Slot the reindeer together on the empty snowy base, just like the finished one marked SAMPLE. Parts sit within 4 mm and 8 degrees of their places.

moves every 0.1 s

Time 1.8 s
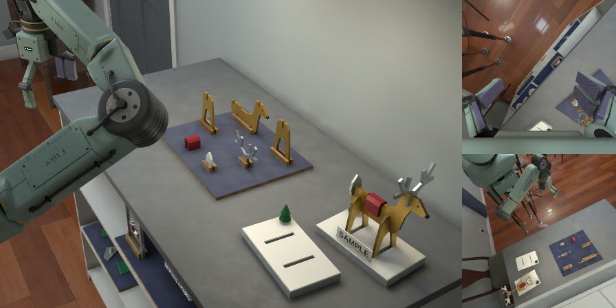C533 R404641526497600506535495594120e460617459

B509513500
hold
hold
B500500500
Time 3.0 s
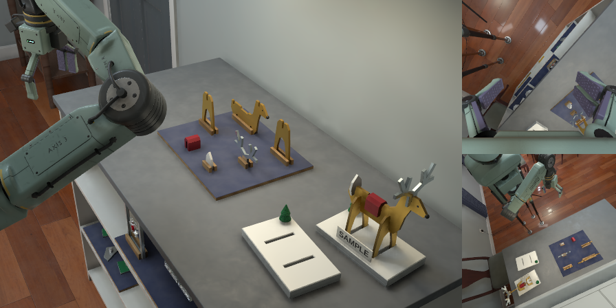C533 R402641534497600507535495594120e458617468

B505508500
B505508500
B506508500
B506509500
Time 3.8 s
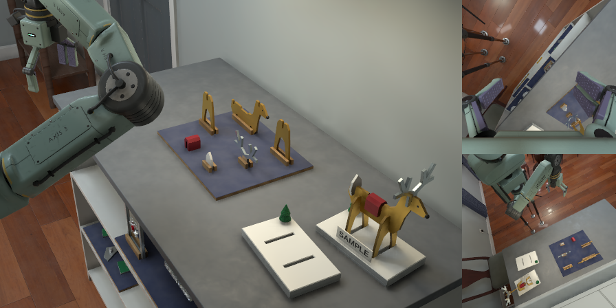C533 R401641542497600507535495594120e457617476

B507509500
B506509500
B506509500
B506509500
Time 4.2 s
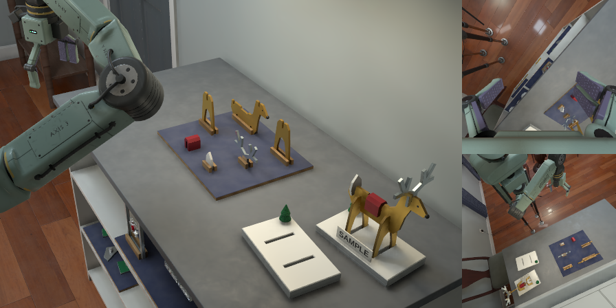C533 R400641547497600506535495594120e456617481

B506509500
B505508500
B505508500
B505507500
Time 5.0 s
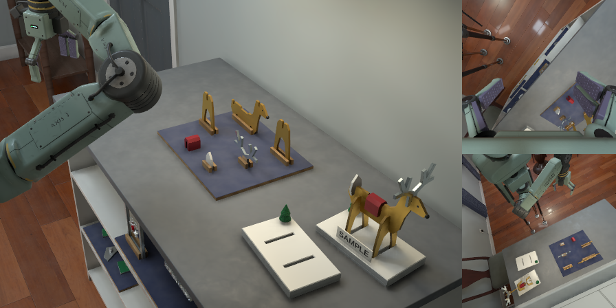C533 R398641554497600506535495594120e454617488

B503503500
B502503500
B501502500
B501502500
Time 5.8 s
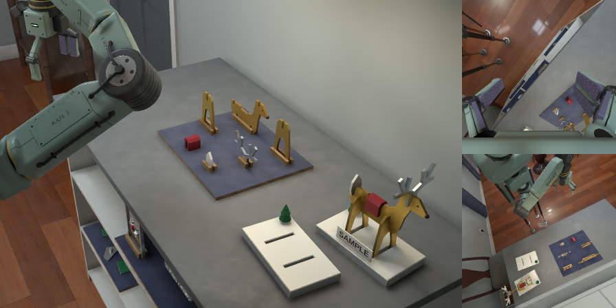C533 R398641556497600506535495594120e454617489

hold
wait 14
B504501500
B516505500
B531510500
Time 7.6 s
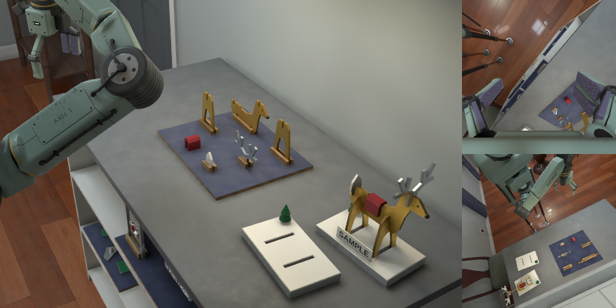C533 R400640559497600507535495594120e455617492

B543514500
B547515501
B543514501
B531510500
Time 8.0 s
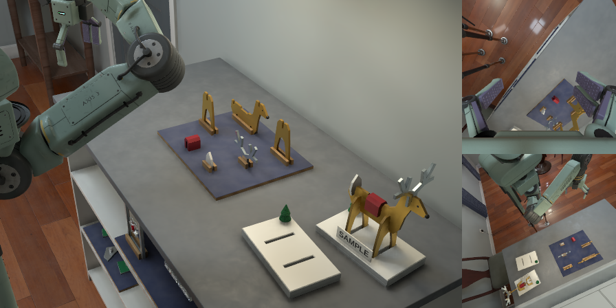C533 R409641577497600506535495594120e464617509

B514504500
B503503500
B500508500
B504516500
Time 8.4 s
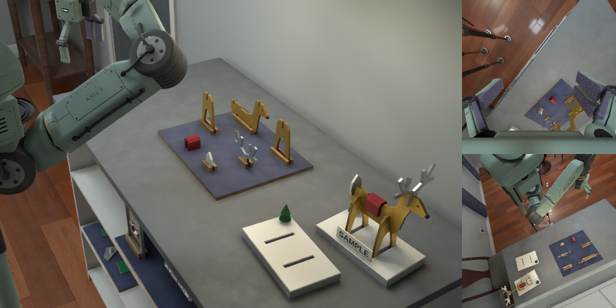C533 R408640579497600507535495594120e465617513

B507523500
B510528500
B512533499
B513537499
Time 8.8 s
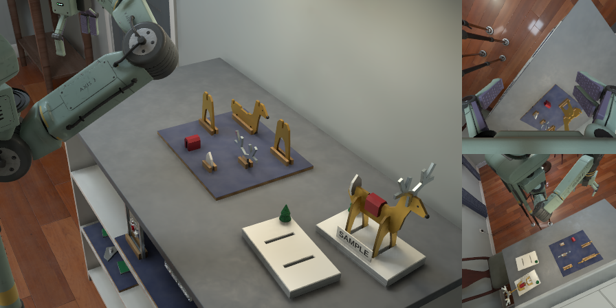C533 R403641591497600507535495594120e459617523

B514540500
B514542500
B514542500
B514542499
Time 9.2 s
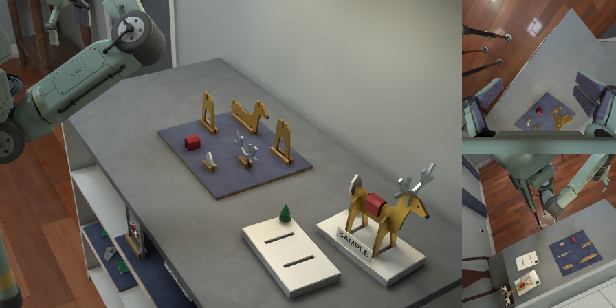C533 R394641608497600506535495594120e451617540

B514540499
B513539500
B512535500
B510530500
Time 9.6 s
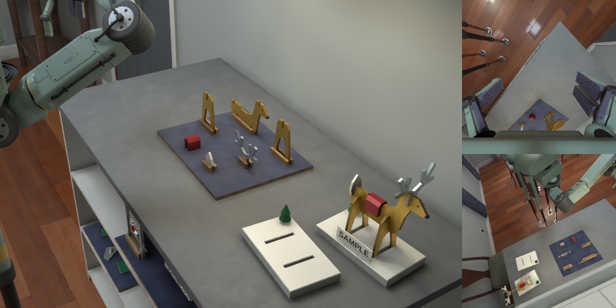C533 R387641622497600506535495594120e444617555

B509525499
B506519500
B504513500
hold
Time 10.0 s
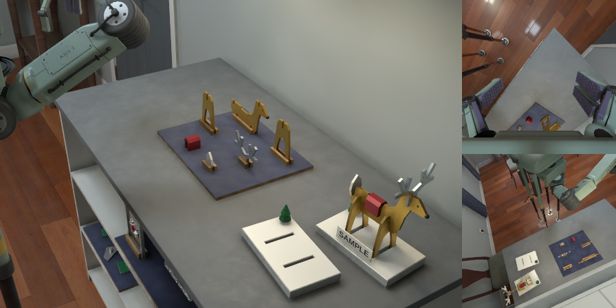C533 R384641629497600506535495594120e440617563

hold
hold
hold
hold
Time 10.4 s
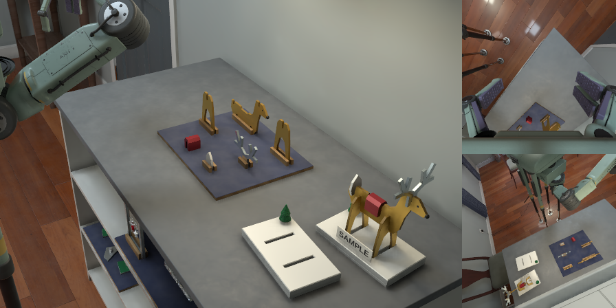C533 R384641629497600506535495594120e440617563

hold
hold
R503497499501502503460
R509494497502504506460
R523494493503507509460
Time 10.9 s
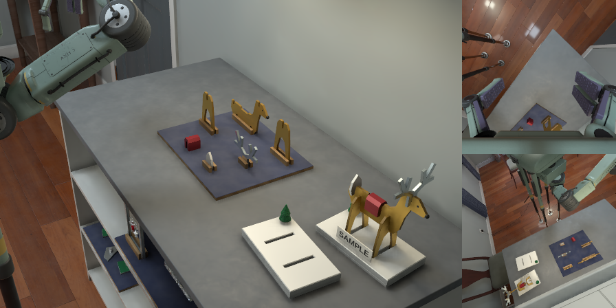C533 R385639629493599508538495592115e441618561

R535496489504509511460
R545500487505509512460
R550502485506509511460e516527453
R552505485505509510460e509518448
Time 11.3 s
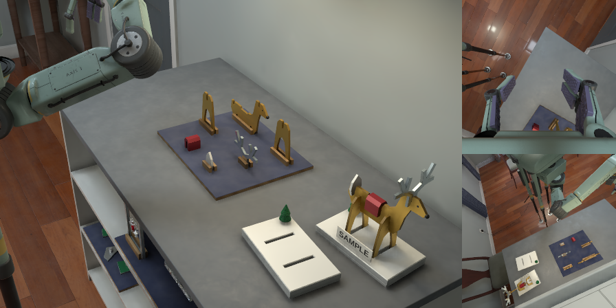C533 R403639624479596517550496587081e449629545

R551506485505508509461e502510447
R551508485505507509500e501515455
R552509485505507509500e501520461
R550510486505507508500e498515465
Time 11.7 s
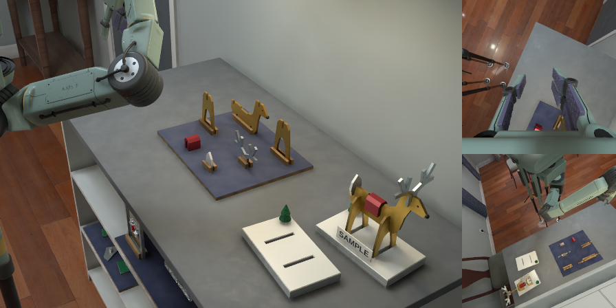C533 R424642618468591526559498580044e450636526

R550511486506508507500e497516467
R550512486506508507500
R550513487506508507500
R550515487506507507500
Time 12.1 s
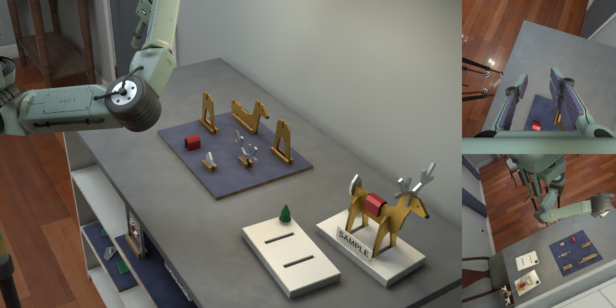C533 R445647612462584538568498573042e450644515

R550516486507507507500
R549517487507508507500
R548519488507508507500
R547522488507508506500
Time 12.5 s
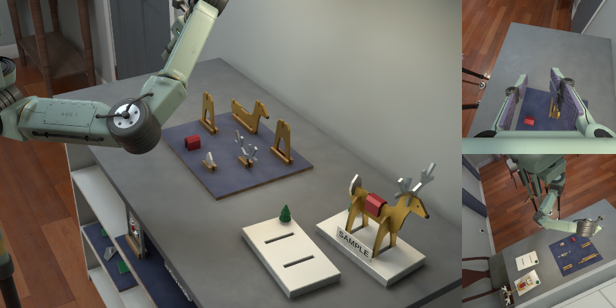C533 R466654607457575551576499565042e450656511

R545525489507508506500
R542528491508509507500
R536530494509509506500
R525528497508508505500
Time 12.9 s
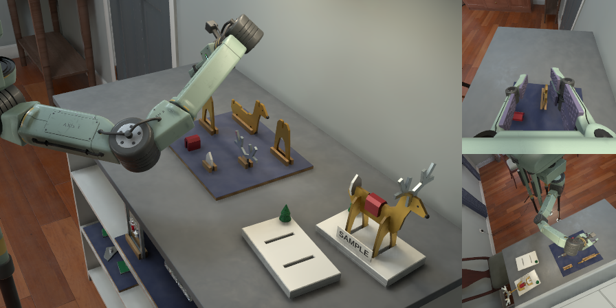C533 R483665603457564564583500556042e449667510

R516525498506506504500
R507517500504504502500
R503512501502503501500
R500507502
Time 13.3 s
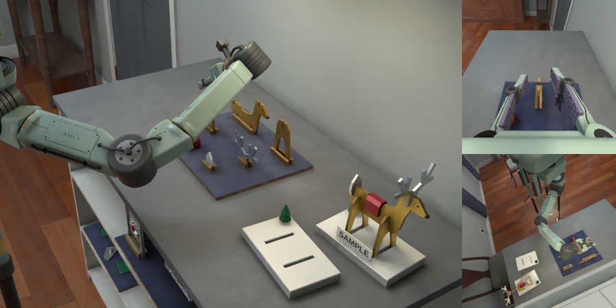C533 R487673603459558571587500550042e448675508

R500504501
R500501500501500500500
hold
R499500500500500500500
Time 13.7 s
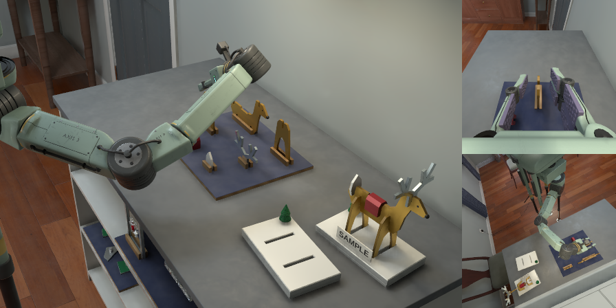C533 R487674603459557571587500550042e447676508

hold
R500501501500500500482
R499509502
R497518503500501500500
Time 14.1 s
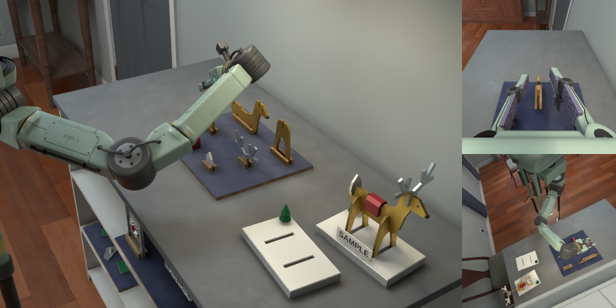C533 R487676603459557571587500550035e447676508

R496526505
R496528507
R496524508
R496518506
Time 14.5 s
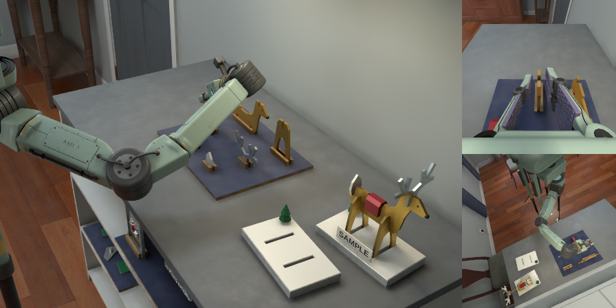C533 R485686606460557571587500549024e445683508

R498510503
R499506502
hold
hold
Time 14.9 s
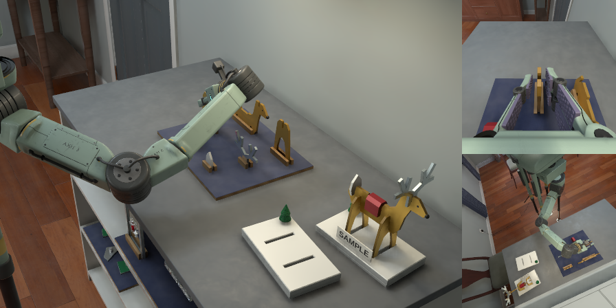C533 R485689607460557571587500549024e445685508

hold
R500500500500500500476
hold
hold
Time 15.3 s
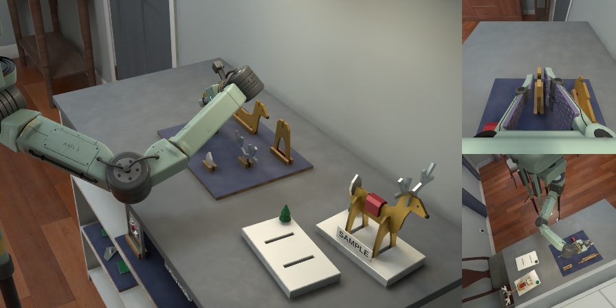C533 R485689607460557571587500549014e445685508

hold
hold
hold
R500498500
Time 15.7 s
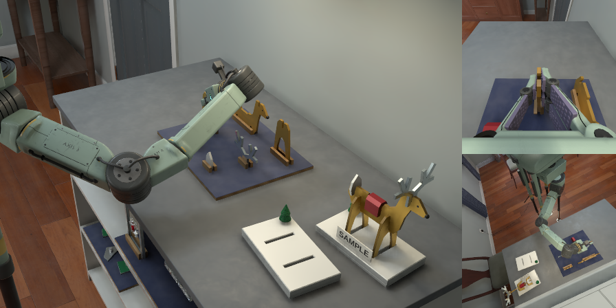C533 R485689607460557571587500549006e445685508

R500490499e502491498
R500481499500501500500
R502472495500506500500
R504466489500511500500
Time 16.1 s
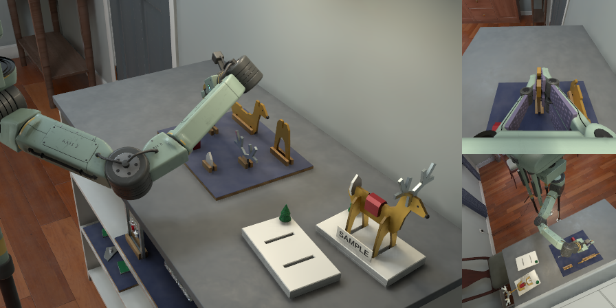C533 R485681606464558573590500544005e445681506

R509465477500515500500
R513466465500517500500
R517471457500517500500
R518476453501517500500
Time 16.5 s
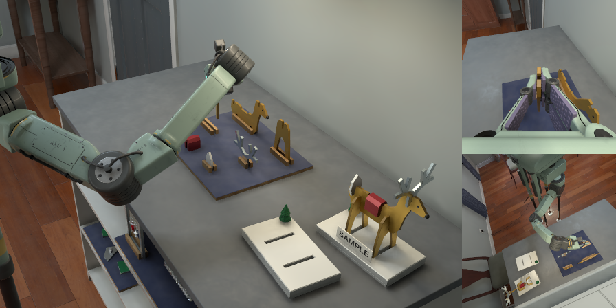C533 R491668591482558580598500522005e441676494

R518482451501516500500
R518485451500515500500
R518487450500515501500
R518490450500514500500
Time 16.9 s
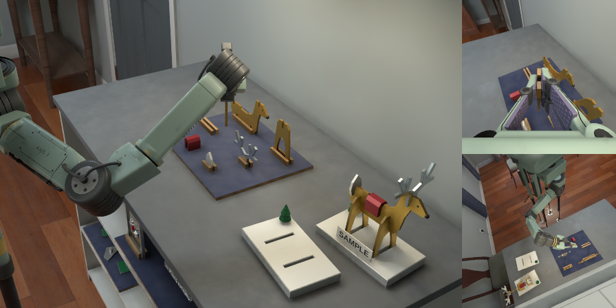C533 R499661570500557582600500500005e433674482

R519492448500514500500
R519493448499514500500
R519495449499514500500
R518496449500514500500
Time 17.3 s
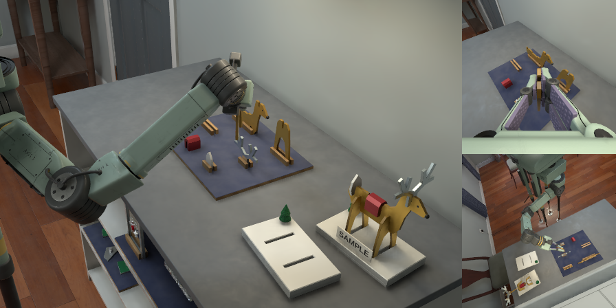C533 R507659549517557580598500480005e425672475

R519497447500514500500
R519498448500514500500
R519500450500514500500
R519501448500514500500
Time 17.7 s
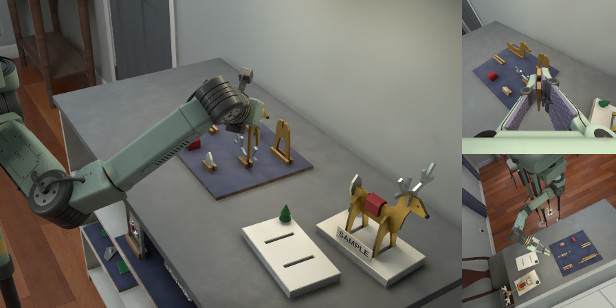C533 R515658527532557576592501461005e419671469

R518502449500514500500
R519504447499515500500
R519506447499515500500
R518507449500514500500
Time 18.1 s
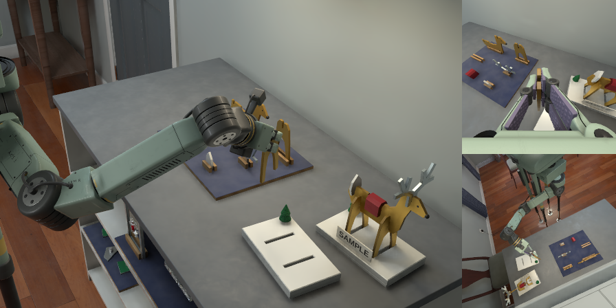C533 R523660505546557567582501443005e415669466

R518509449500515499500
R519511448499516499500
R518514450499517500500
R518517452500517500500
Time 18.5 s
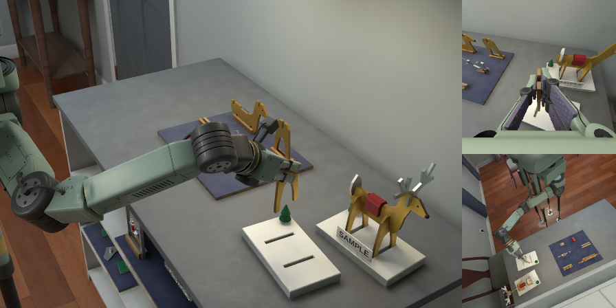C533 R530665484561557555567500426005e413668464

R516522455500517500500
R514525460500517500500
R510524473500515500500
R507522484499512499500
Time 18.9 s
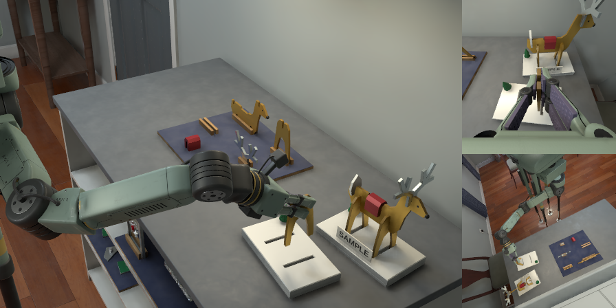C533 R535675470571557541550501413005e410672463

R503517493499508499500
R501511497500504500500
R500507500500502500500
R501504500
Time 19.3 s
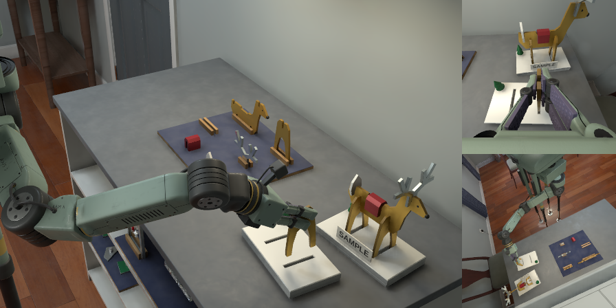C533 R536679468574557536544500410005e408675462

R500502500500501500500
hold
hold
hold
